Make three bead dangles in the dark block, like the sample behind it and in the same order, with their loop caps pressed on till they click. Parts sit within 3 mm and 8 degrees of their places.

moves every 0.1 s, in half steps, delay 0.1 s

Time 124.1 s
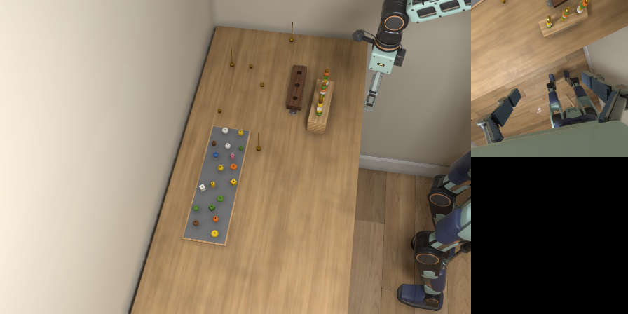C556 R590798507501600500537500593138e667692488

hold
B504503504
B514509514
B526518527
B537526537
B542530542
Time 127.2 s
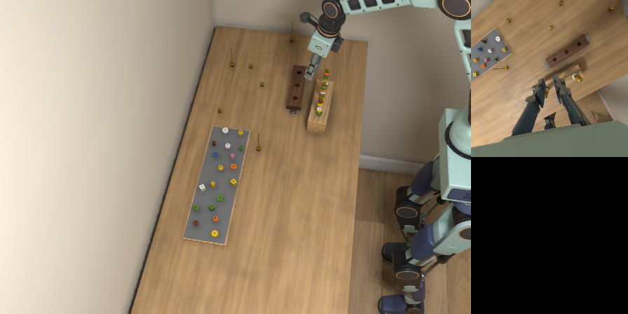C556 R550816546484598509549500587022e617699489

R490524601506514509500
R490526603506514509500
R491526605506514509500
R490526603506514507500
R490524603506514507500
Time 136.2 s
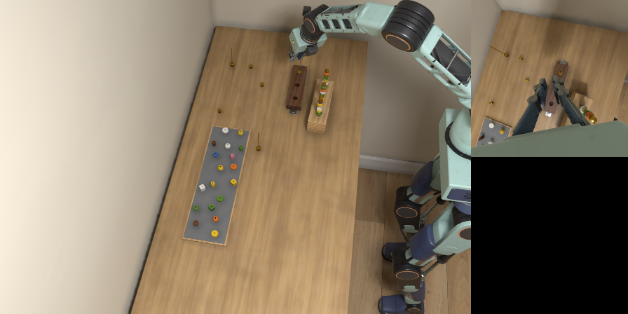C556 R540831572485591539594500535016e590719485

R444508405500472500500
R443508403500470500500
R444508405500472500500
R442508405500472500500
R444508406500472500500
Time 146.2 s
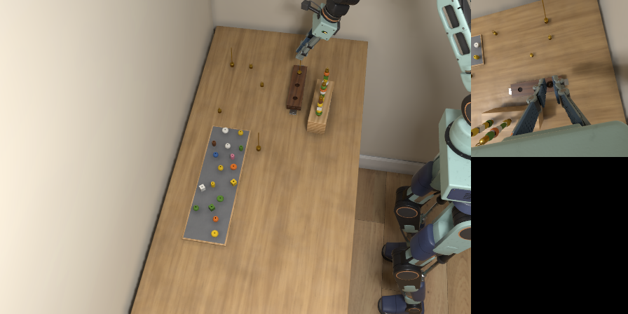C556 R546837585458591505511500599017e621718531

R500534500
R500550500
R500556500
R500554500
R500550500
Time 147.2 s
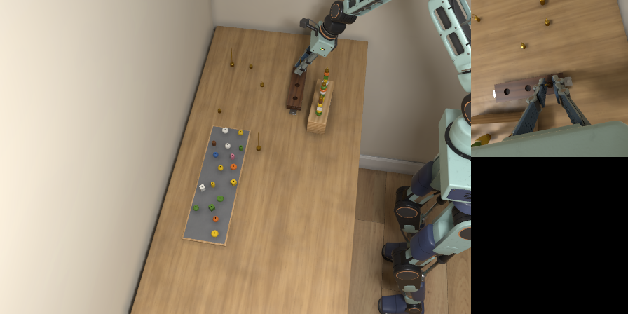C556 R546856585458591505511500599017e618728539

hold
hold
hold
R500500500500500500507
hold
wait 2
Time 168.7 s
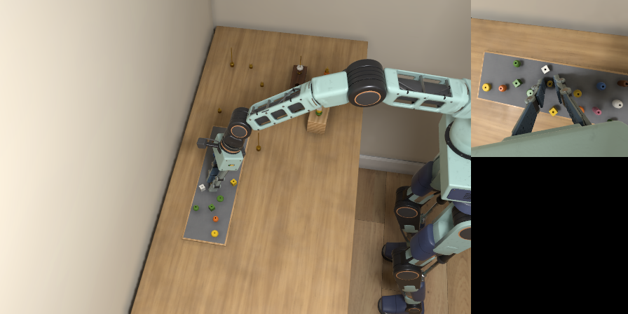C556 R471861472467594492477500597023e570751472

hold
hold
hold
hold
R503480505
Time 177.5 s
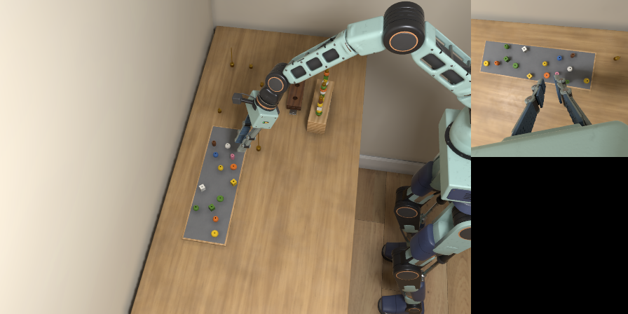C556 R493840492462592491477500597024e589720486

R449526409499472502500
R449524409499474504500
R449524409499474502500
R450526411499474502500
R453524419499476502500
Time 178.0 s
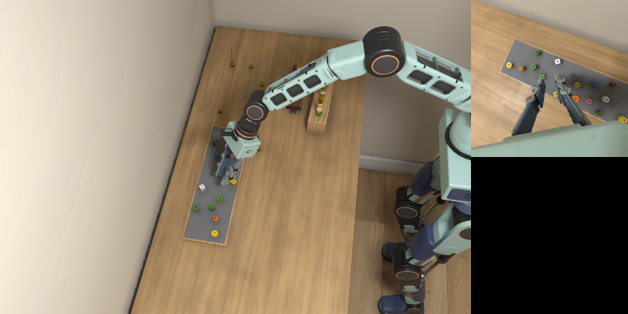C556 R479847467464591480453500588024e578733480

R463520431499480502500
R471512447499484502500
R482508467500490502500
R491504488
hold
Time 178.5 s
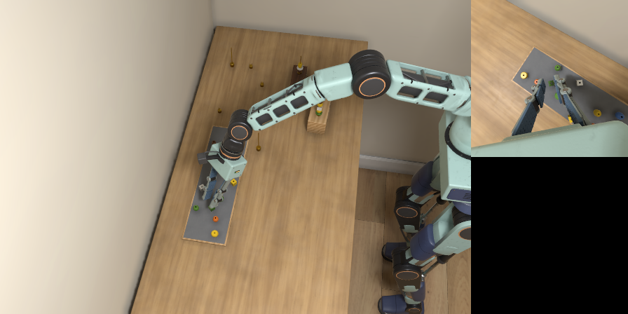C556 R470851452467591475440500580024e572747475

R500500500
hold
hold
hold
R500512500
R500526500
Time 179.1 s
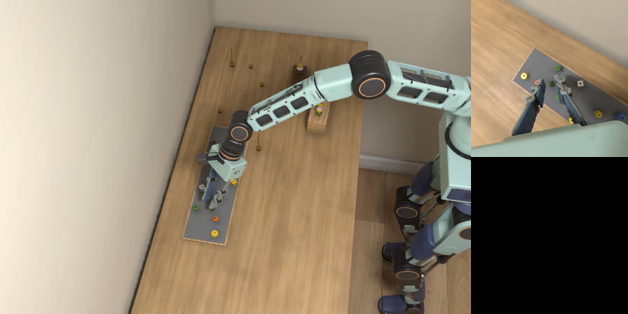C556 R470852452466591475440500580024e572747475

R500538500500502500500
R499540502
R500530500
R500520500
R500508500
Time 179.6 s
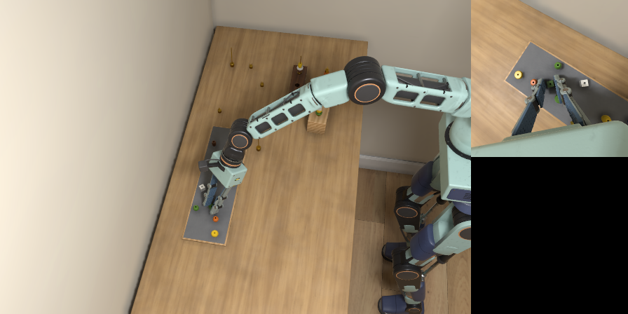C556 R470860452466591475441500580024e570752475

hold
hold
hold
R500500500500500500488
hold
hold
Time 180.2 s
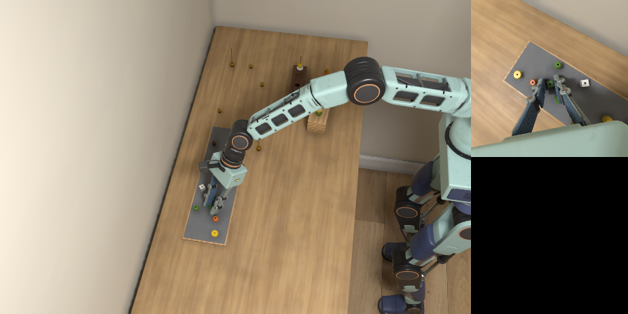C556 R470861452466591475441500581018e570753475

hold
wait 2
R503476505
R508454515500502500500
R520442538500506500500
R535450561500510500500
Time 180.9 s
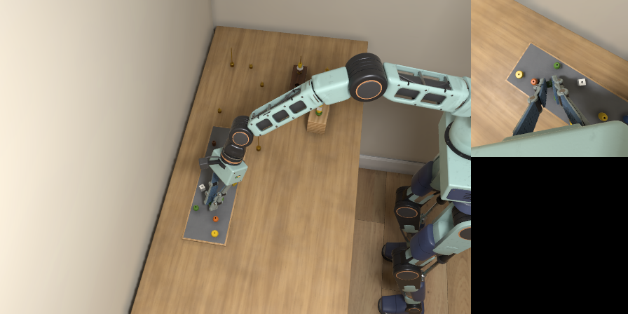C556 R471856454466591476441500581015e571748476

R544456580500514500500
R551464591500516500500
R553470592500516498500
R553470590500516498500
R551468593500516498500e541450531
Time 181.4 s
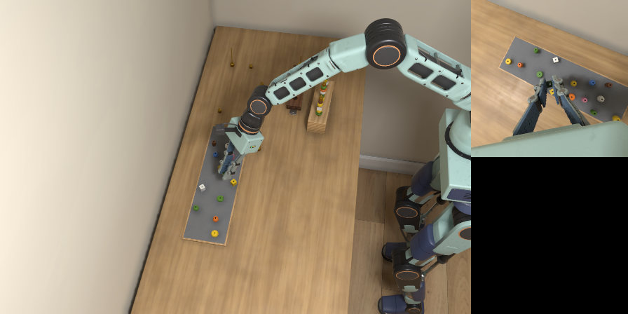C556 R483845474462591480452500588015e581730486

R552470594500516498500
R551472593500516500500
R554470594500516500500
R554470594500516498500
R554476594501518498500
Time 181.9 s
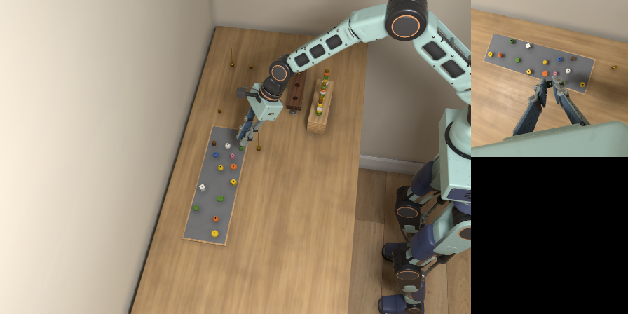C556 R497836500459590485466500594015e593718496

R554486594501518498500
R554490596500516500500
R555496598500516500500
R554498596500518498500
R554500596500518498500
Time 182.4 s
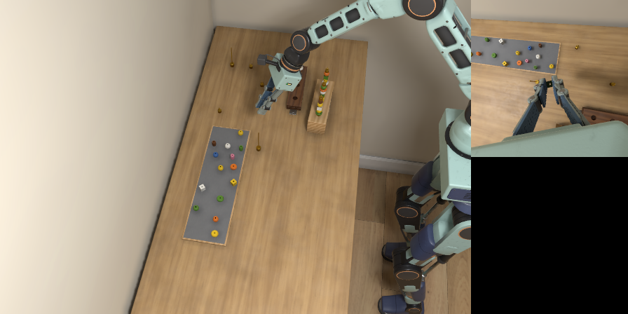C556 R512832525458590492482500598015e604712505

R555498598502516500500
R554498596502516500500
R556500595500518500500e522500523
R557500597500518498500e521502526
R556498595500518498500e522504530
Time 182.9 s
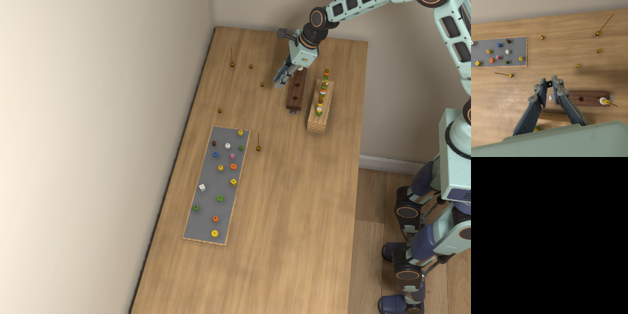C556 R527832551458591499498500600015e611711514

R554500596502518500500e522506530
R554500596502516500500e520508530
R550502587500514500500e515510529
R543502576500514500500
R531504552500510500500
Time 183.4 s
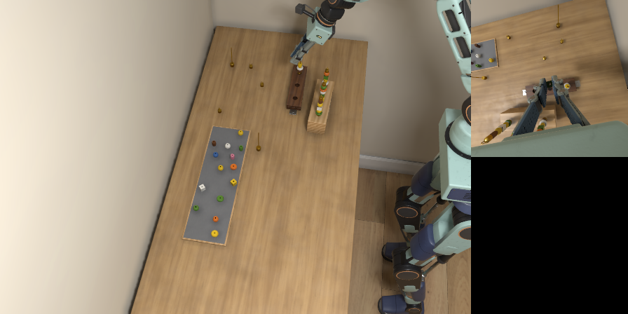C556 R542832577458591505513500599015e617713522

R519502535502506500500
R508502517
hold
hold
hold
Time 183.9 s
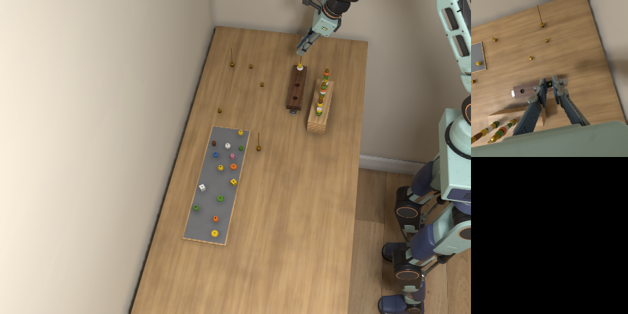C556 R547832585459591508518500598015e618715525

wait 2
R500504500
R500510500
R500512498
R500512498
R500510500
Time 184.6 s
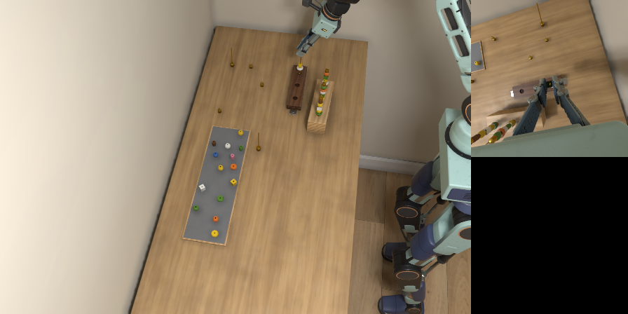C556 R547834585459591508518500598015e618715526

R500508500
R498508500
R500510500
R500508500
hold
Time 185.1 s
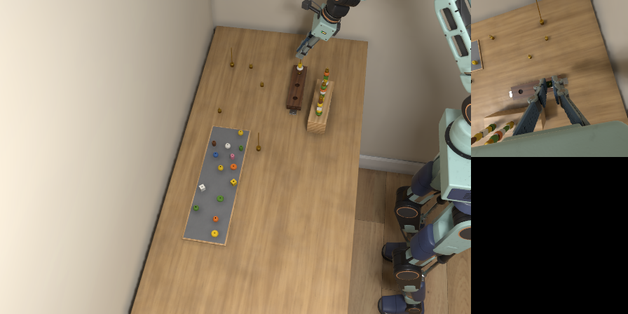C556 R547837585459591508518499598015e617716527

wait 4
R500500498
hold
hold
R500504500
R500520500
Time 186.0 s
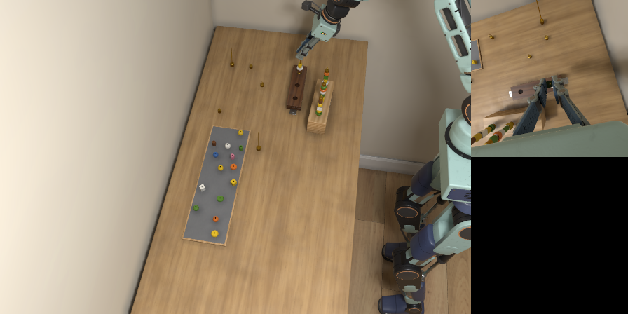C556 R547837585459591508518500598015e617717527

R500536500
R500538502
R500528502
R500516500
hold
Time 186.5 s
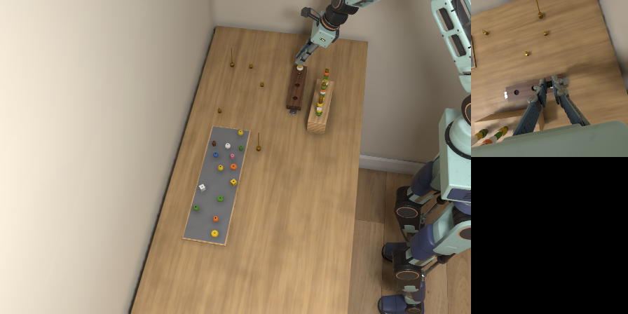C556 R547845585459591508518500598015e616720531

hold
hold
R500500500498500500507
hold
hold
R500500500
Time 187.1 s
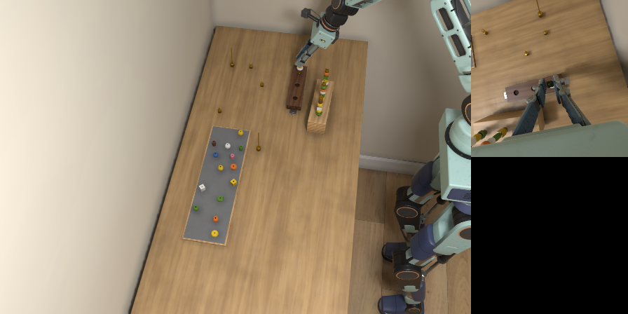C556 R547845585459591507518500598022e616721531

hold
hold
R500476498
R496452493
R488438476
R479442456500498500500
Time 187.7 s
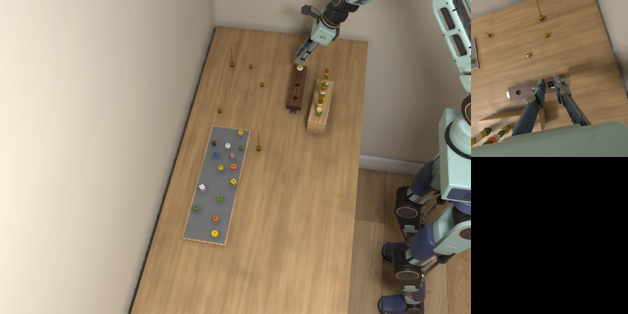C556 R546840584458591508518500598022e617718529

R465462430500494498500
R454484412500494498500
R447498402500494498500
R449502401500494498500
R449504401500492498500
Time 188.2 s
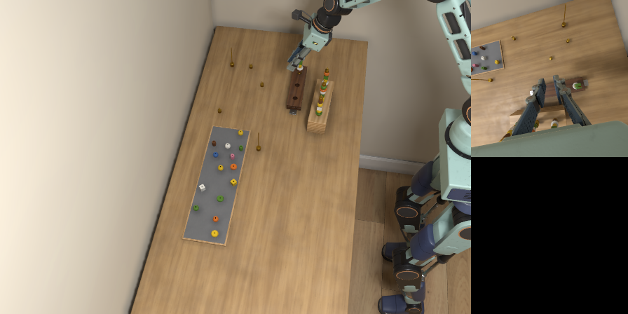C556 R536831565459591506515500599022e614711516

R450504403500492498500
R451504401500492498500
R449504401500494498500
R449504399500494498500
R450504403500494498500
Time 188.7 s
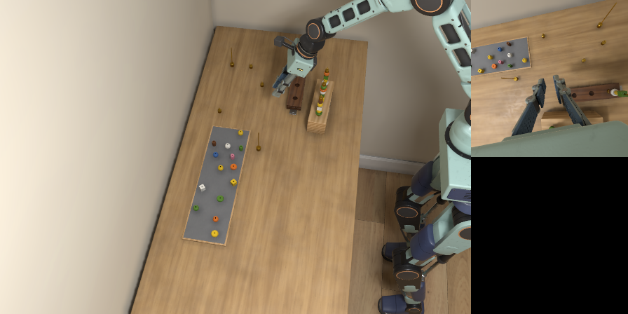C556 R523832538461592503508500600022e606709503

R449504399498492500500
R449504401500492500505
R449506401500494498500e467514440
R450510403500494498500e467518440
R451516401500492498500
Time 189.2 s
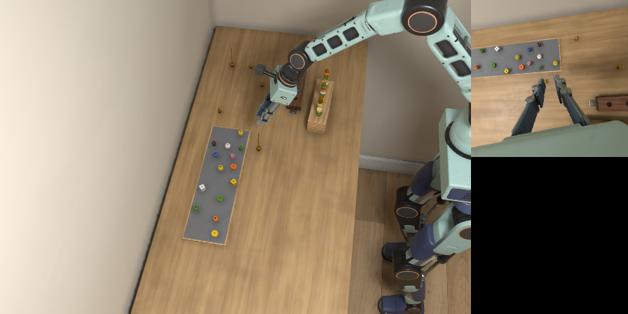C556 R509834512462592501502500600027e598712488

R452518403500492500500
R452522403500494500500
R451526401500494498500
R450526403500494498500
R450526405500494500500
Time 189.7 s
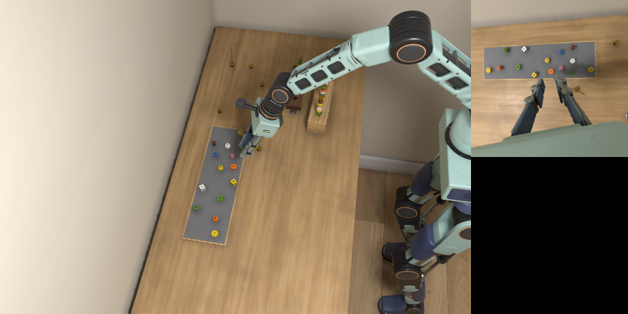C556 R496839485464593499496500600027e589719474

R452526405500492500500
R452526405500492500500
R452528405498494499500
R453528407498494500500
R456524414500494500500
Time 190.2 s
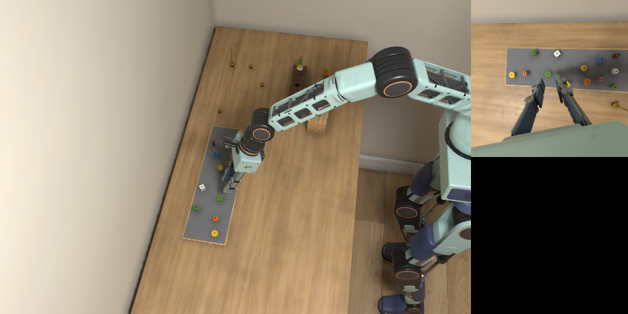C556 R482846460466594496490500599027e580733460

R464518427500494500500
R473514447
R482510467
R492504485
hold
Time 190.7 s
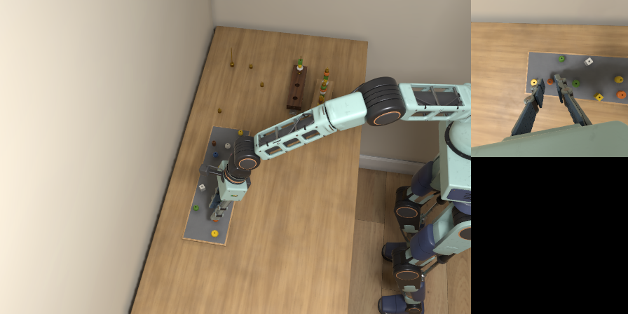C556 R473851443466594495486500599027e575746452

hold
hold
R500500498
R498506500
R499520502
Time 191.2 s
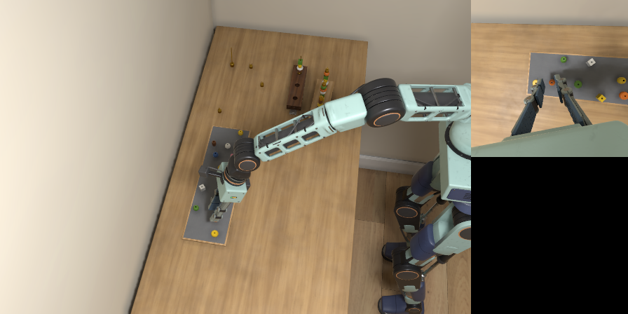C556 R473851442466594495486500599027e575746452

R499532502
R498538500
R498534500
R500524502
R502514501
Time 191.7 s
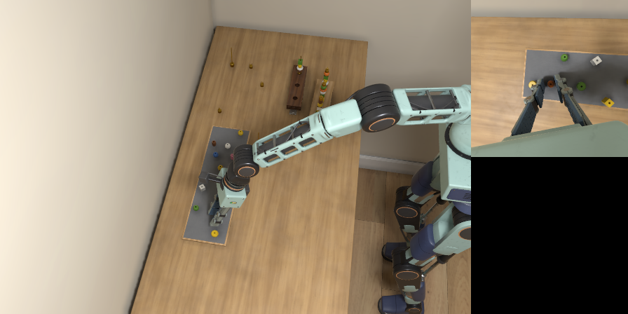C556 R473860442466594495486500599027e573751452

R500506500
hold
hold
hold
R500498500500500500489
hold
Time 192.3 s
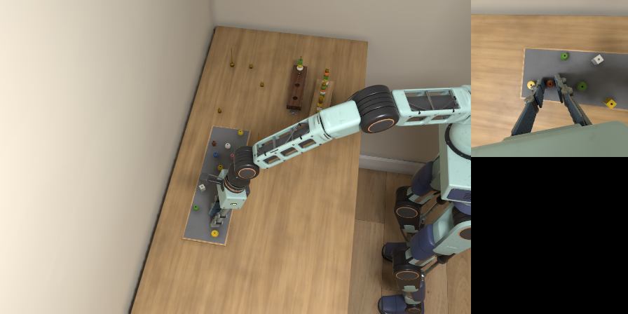C556 R473861442466594495486500599027e573752452

R500500500
hold
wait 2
R500478502
R504454509e512468497
R516444531500504500500
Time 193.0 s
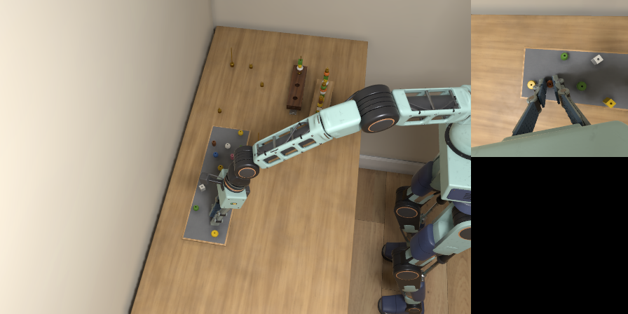C556 R473859442466594495486500599017e573751452

R527448553500510500500
R537458575500516498500
R544464588500518498500
R547468593500518498500
R547466593502518500500
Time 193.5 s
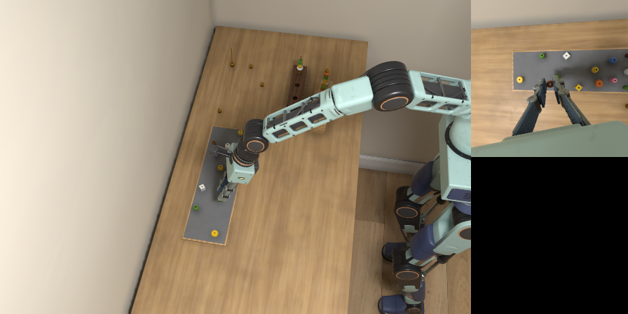C556 R481847458466594498496500600017e580735457

R545468594502518500500
R545468594500518498500
R546468596500518498500
R546466596502518500500
R547468592502518500500
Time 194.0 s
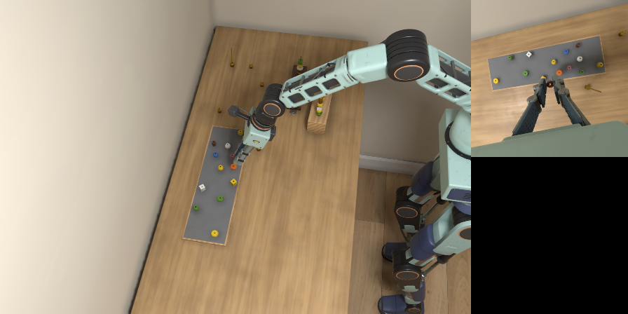C556 R494838484466594504513501599017e588721466

R547470592500518498500
R548478595500518498500
R548484597501518498500
R548494595502518500500e514488525
R548500597500520500500e511492528
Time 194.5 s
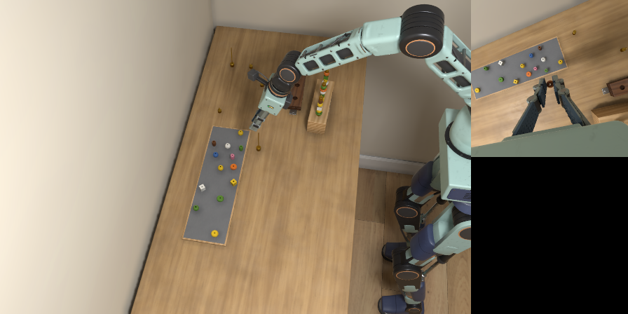C556 R507830509467594510529500596017e595713475

R549504601500520498500
R549502599500518498500
R548504597502518500500
R548504597502520500500
R551504599500520500500
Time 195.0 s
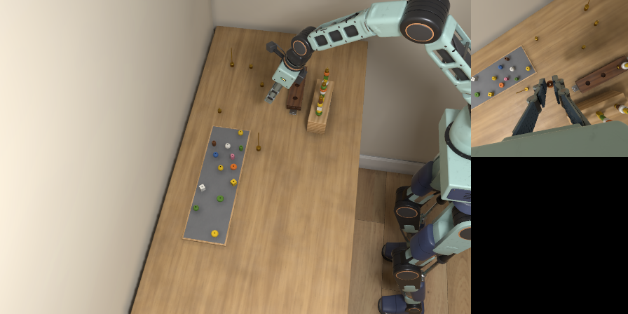C556 R520831535470594515545500589017e598711485

R550502597500518500500
R548502595500518500500
R548504595502518500500
R548504597502520500500
R549502599502520500500
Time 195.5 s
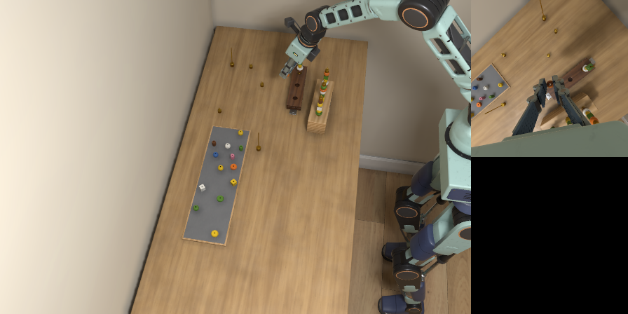C556 R533832562473594520560500580017e600712496

R544502586500516500500
R538502573500514500500
R530502555502512500500
R516502533
R506500515500502500500
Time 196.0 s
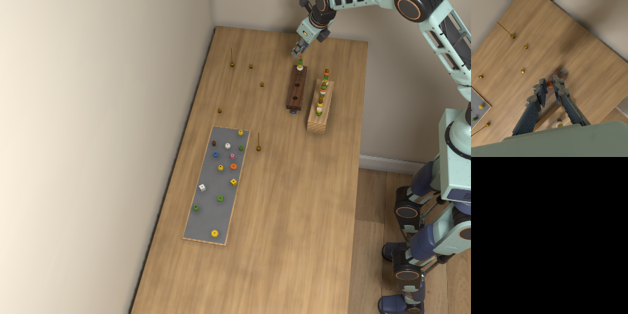C556 R545833583476594524572500570017e601716506

R501500506500502500500
R500500500
hold
hold
R502504500
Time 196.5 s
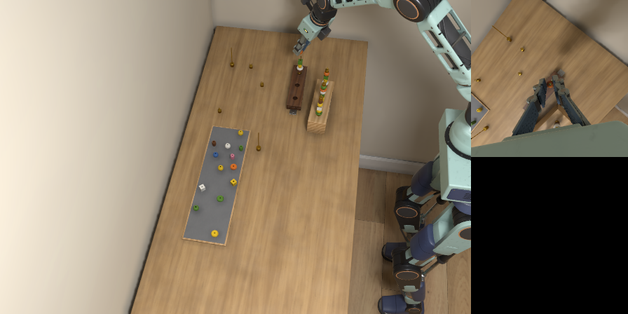C556 R545833585477594525573500569017e601716507

R504508499
R504510499
R502510500
R502510500
R500510500
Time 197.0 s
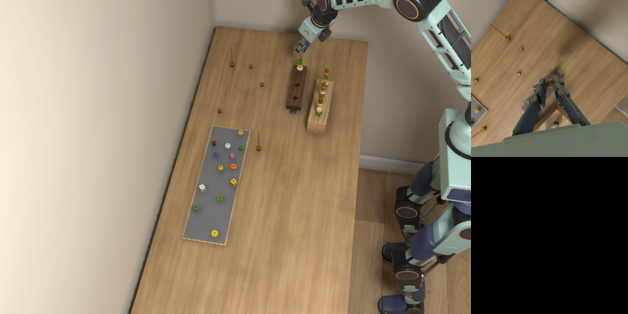C556 R546834585477594525573500569017e600716508

R500508500
R500508500
R500508500e494504499
R500510500e494504499
R500510500e497504503
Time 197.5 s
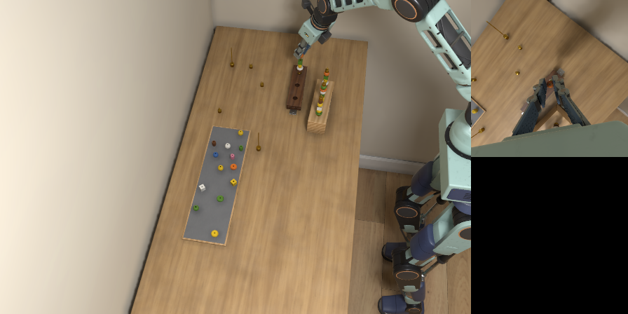C556 R546837585477594525573500569017e600718509

R500512500e497504505
R500510500e497504505
R500510500e497506503
R500512500
R500512500
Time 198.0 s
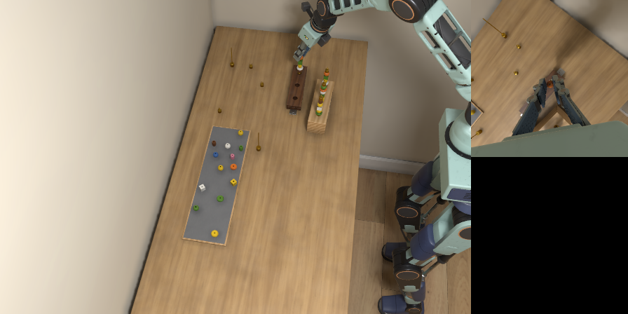C556 R546840585477594525573500569017e599719509

hold
hold
hold
R500500500500500500508
hold
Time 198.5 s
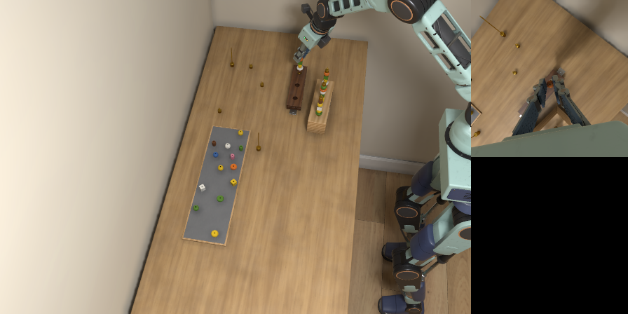C556 R546841585477594525573500569017e598720510

hold
hold
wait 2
R500478498
R495456497
R483448488
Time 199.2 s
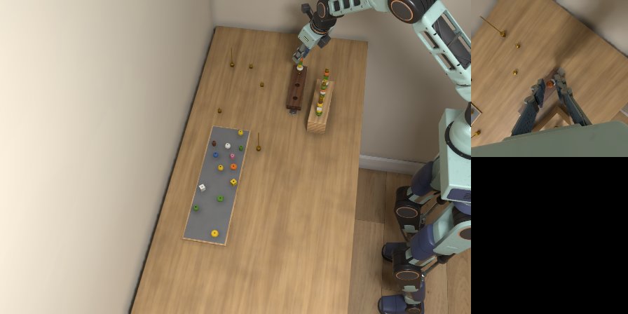C556 R546840585477594525573500569025e599719509

R464456480500500502500
R441478467500502502500
R424502459502504501500
R414520453
R410526450502502501500
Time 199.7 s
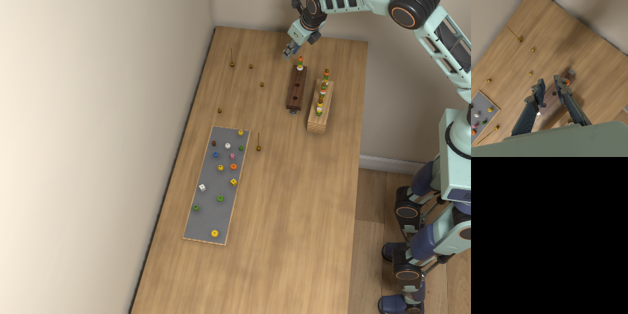C556 R535831579476594526574500568025e595718501

R412528451503504503500
R412530451503504503495
R414528451503502503500
R414528449503502503500
R414528451503502503500
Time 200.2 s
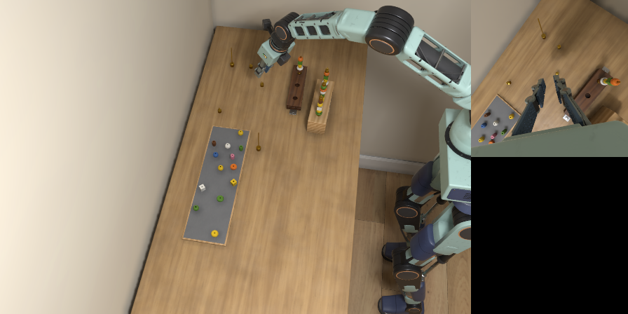C556 R511839566475593529576500565020e582730492

R414530453503502503500
R414530453501504504500
R416528452
R424524457503502503500
R436520464
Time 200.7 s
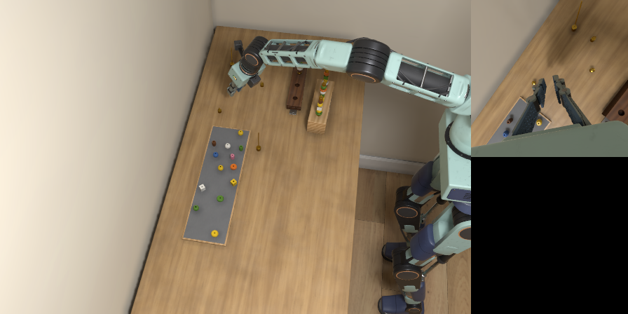C556 R487847553475592531578500563020e572748485

R455514474
R471510484500500502500
R486504495
R496500499
hold
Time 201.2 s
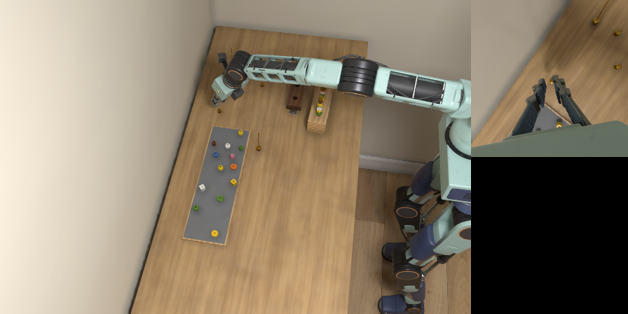C556 R476850546474591533578500562020e568760484

R500500500
R500502500
R497512505
R496524509
R496536509
